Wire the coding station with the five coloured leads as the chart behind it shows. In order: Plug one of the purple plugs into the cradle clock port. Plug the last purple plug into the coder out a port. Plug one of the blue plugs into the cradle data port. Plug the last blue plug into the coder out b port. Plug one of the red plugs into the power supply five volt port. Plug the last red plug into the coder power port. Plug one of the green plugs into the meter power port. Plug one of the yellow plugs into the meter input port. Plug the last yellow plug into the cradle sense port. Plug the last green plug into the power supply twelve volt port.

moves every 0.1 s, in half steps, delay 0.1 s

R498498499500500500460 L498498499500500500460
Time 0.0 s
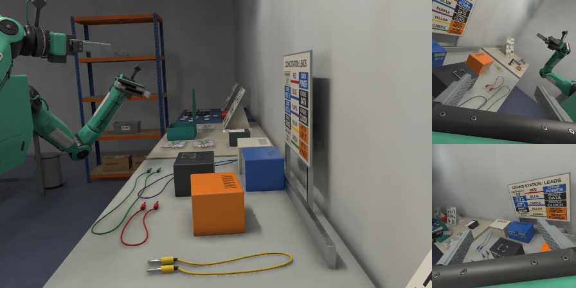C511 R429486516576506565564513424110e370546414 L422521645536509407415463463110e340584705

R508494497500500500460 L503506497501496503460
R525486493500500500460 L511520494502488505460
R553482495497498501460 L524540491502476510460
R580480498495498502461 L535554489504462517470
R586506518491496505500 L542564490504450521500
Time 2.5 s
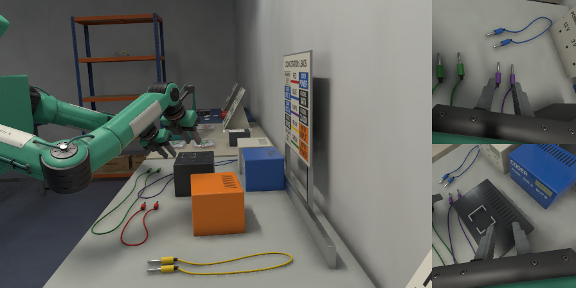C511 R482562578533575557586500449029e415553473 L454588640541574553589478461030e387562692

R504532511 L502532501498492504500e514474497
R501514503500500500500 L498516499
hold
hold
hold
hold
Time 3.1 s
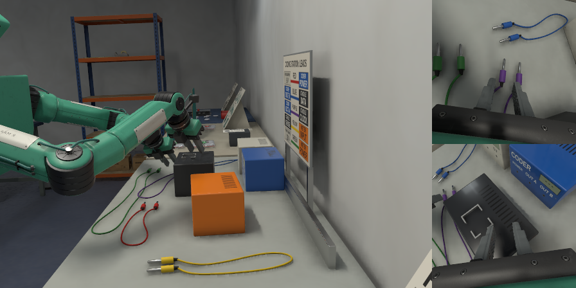C511 R484569581532577556586500450029e415556477 L455594640536575555592481467030e390556691

hold
R494496498 L496496498
hold
R497496497
L499496497
hold
L498498499
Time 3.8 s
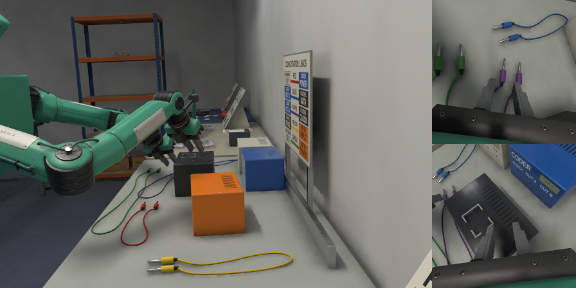C511 R484568580532577556586500450029e415556477 L455594640536575555592481466030e390556691

L499502502e502494501
L500504504e504486502
L501504507e504484502
L501506507500498500500e504486502
L501504507e504486502
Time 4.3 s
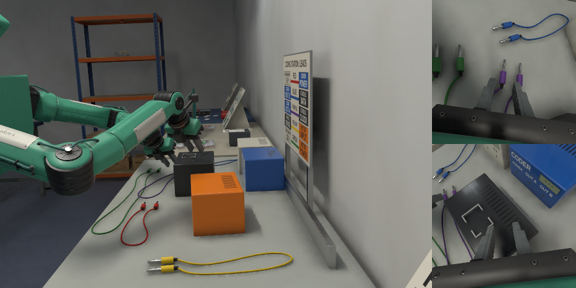C511 R484568580532577556586500450029e415556477 L455595641536575555592481467030e390554692

L501504507500498500500e504486502
L501504507500498500500e504486502
L501506507e504486500
L501506507500498500500e505486498
L502506505500498500500e504486500
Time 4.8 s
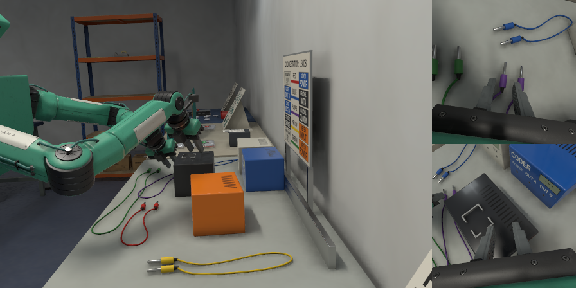C511 R484568580532577556586500450029e415556477 L456597643535575556593481468030e391550693

L502506505500498500500e505488498
L500506504e505488498
L500506504500498500500e505488498
L501506503e506490496
L502508501e506492496
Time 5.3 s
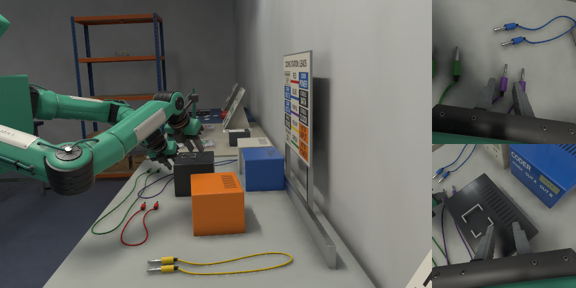C511 R484568580532577556586500450029e415556477 L457599645533575557594481470030e391546694

L504508502e505490498
L502508501
L502506501
L502508501
L502508501
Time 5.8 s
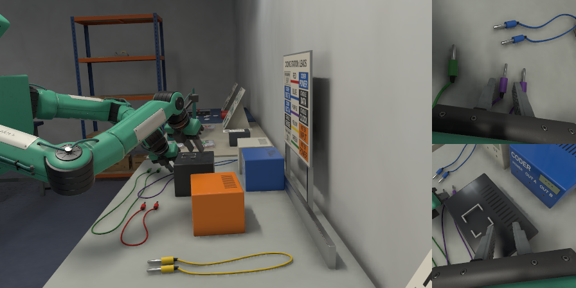C511 R484568580532577556586500450029e415556477 L458602646533575557594481470030e392544693

L502510501
L502508501
L498498499
hold
hold
